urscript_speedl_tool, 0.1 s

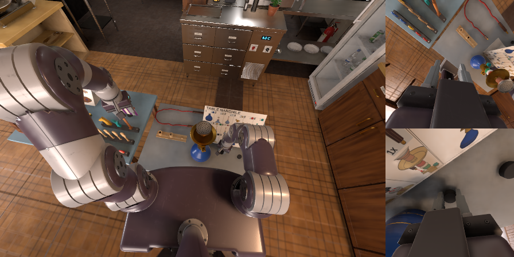R 224 1050 390, 0 100 0, 84 0 -54, 30. L -297 538 379, -4 99 14, 94 -1 33, 46. Base. Camera 1071, 0 87 49, 100 0 0

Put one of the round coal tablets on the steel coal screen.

speedl(in_tool([-0.005, 0.004, -0.090, 0.01, 0.02, 0.03]), a=5) # right
rq_move(201) # right
speedl(in_tool([0.000, 0.000, 0.000, 0.00, 0.00, 0.00]), a=5) # left
rq_move(130) # left
set_base([0.000, 0.000, 0.00])
